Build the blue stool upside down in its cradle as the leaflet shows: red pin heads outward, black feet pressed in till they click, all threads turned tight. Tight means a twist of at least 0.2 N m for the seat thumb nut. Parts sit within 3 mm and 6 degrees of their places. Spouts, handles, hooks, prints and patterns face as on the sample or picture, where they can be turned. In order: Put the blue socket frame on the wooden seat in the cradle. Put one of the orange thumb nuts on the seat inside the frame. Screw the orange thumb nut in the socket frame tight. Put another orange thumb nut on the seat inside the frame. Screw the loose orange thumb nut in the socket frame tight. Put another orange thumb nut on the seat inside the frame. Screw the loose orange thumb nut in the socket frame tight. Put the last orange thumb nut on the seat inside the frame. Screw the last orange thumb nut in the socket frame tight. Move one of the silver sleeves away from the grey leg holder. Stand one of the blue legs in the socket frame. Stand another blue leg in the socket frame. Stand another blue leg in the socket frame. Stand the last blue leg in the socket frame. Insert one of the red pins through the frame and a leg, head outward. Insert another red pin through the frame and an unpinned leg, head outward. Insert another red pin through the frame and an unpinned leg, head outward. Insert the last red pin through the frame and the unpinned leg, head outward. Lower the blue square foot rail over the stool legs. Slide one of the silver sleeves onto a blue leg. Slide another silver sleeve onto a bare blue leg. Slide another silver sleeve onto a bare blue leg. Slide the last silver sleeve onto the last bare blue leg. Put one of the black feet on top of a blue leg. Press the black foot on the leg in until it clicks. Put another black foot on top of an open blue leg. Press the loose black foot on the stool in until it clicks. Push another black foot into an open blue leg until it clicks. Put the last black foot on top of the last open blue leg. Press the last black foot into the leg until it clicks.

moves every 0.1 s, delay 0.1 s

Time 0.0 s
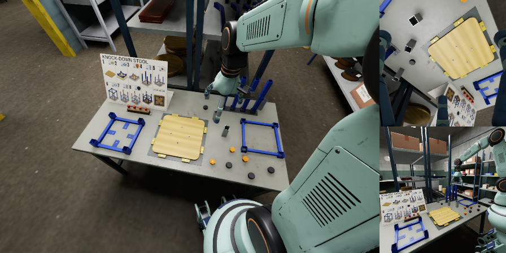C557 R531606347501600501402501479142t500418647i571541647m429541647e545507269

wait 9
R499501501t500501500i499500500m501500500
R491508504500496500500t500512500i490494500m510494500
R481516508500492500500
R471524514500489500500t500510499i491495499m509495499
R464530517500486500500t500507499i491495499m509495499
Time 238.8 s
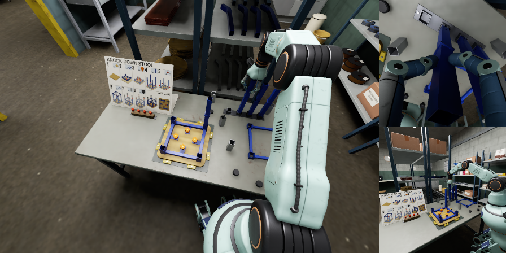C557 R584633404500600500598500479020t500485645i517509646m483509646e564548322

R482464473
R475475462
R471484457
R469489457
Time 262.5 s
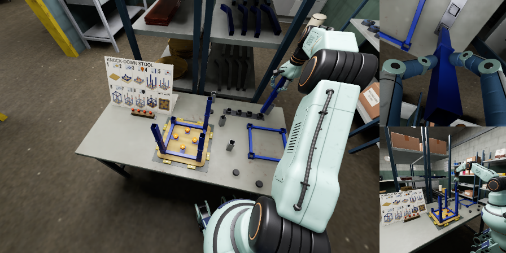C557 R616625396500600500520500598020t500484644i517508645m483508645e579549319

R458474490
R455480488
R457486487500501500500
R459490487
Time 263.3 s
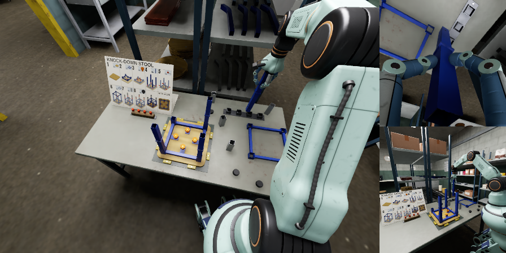C557 R587614388500600500520500598020t500484644i517508645m483508645e562530307

Ri486495493
Rm514495493
R500499500
B500502500
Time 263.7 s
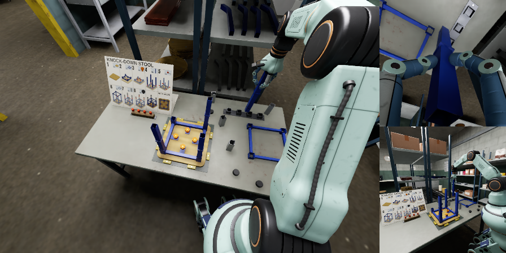C557 R587615388500600500520500598020t500484644i517508645m483508645e562530307

B502506500
B503510500
B504514500
B505517500
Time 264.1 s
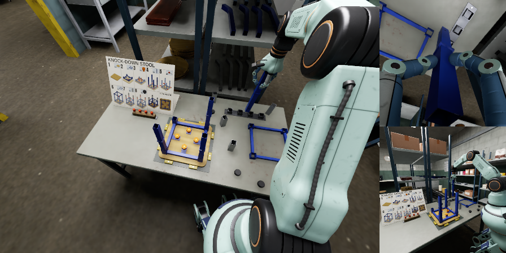C557 R587615388500600500520500598020t500484644i517508645m483508645e562530307

B507521500
Rm514496493 B508524500
B509527500
B509530501
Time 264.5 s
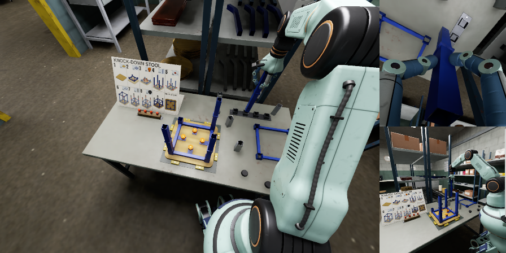C557 R587615388500600500520500598020t500484644i517508645m483509645e562530307

B510532501
B511534500
B511536500
B512537500
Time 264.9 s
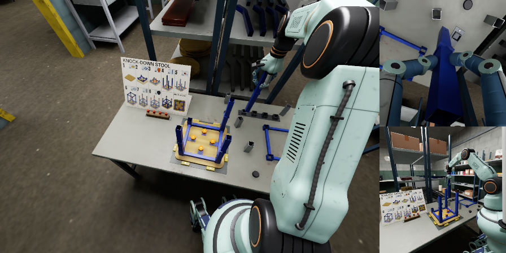C557 R587615388500600500520500598020t500484644i517508645m483509645e562530307

B512538500
Ri485496493 B512538500
B512538501
B512538501
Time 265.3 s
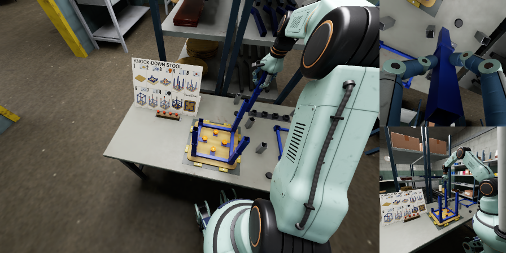C557 R587615388500600500520500598020t500484644i517509645m483509645e562530307

B512537500
B511536500
B511534500
B510532500
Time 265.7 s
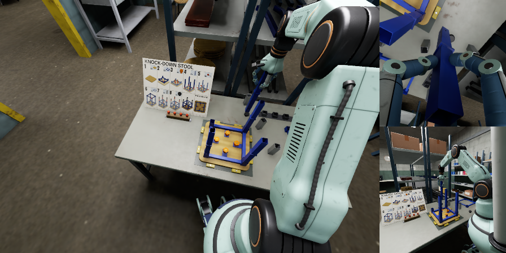C557 R587615388500600500520500598020t500484644i517509645m483509645e563530307

B509530500
B508527500
B508524500
B507521500
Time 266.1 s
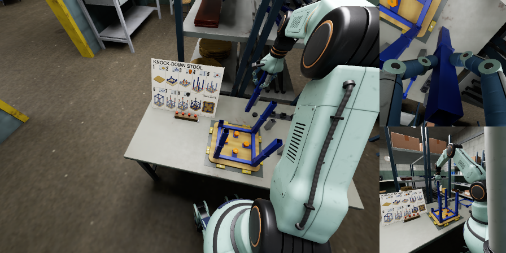C557 R587614388500600500520500598020t500484644i517509645m483509645e563530308

B506518500
B504514500
B503510501
B502506501
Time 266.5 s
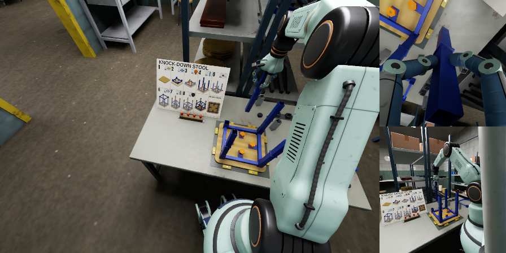C557 R587614388500600500520500598020t500484644i517509645m483509645e563530307

hold
hold
Rm515496493
hold
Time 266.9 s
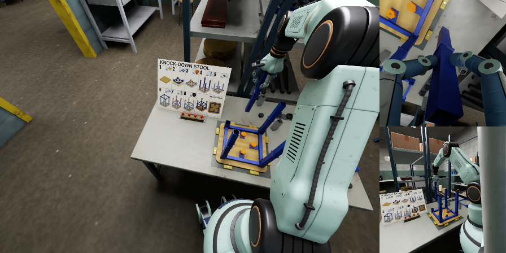C557 R587615388500600500520500598020t500484644i517509645m483509645e562530307

hold
R488500495
R476501490500501500500
R464503484
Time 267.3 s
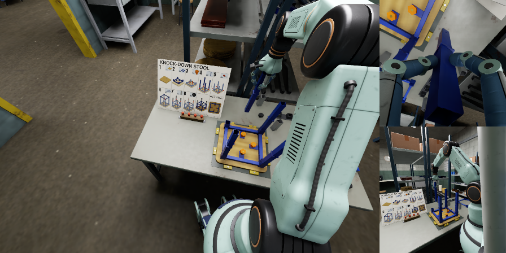C557 R582615386500600500521500598020t500484644i517509645m483509645e560528305

R456507480
R454510479t500505497
R457510480
R467508484
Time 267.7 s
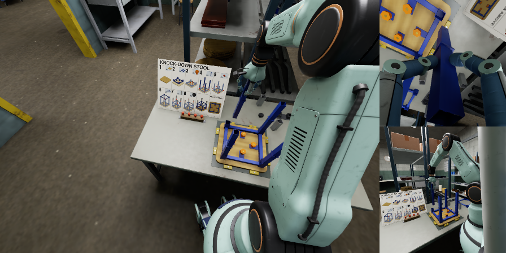C557 R563619377500600500521499598020t500484644i517509645m483509645e552521299

R478505489
R489502495500501500500t500505498
hold
hold
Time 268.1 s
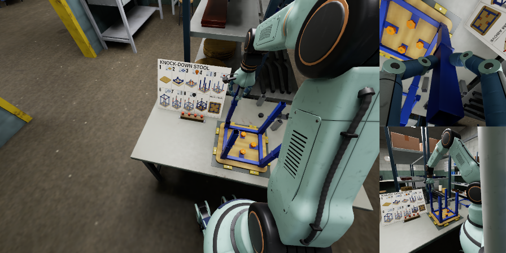C557 R557621374501600500522499598020t500484644i517509645m483509645e550520297

hold
hold
R503505499499500500500
R506511499499501501500
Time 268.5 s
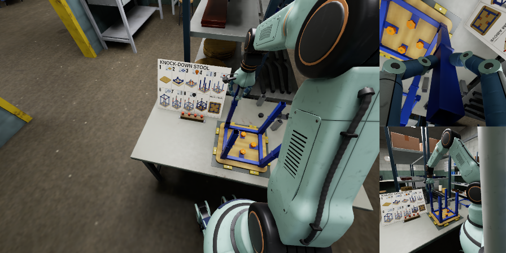C557 R557622374500600500522500598020t500484644i517509645m483509645e550520297

R505513499
R501510500500500500500
R499505499
hold
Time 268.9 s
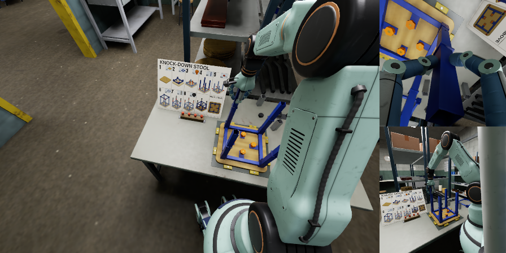C557 R558627374500600499523501597020t500484644i517509645m483509645e551522299

R500499500i484496493
hold
hold
Ri484496492
R500504500
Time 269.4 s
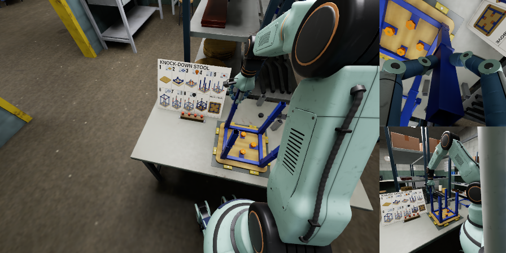C557 R558627374500600499523501597020t500484644i517509646m483509645e551522299

R500512500
R500519500
R500521499
R500518500
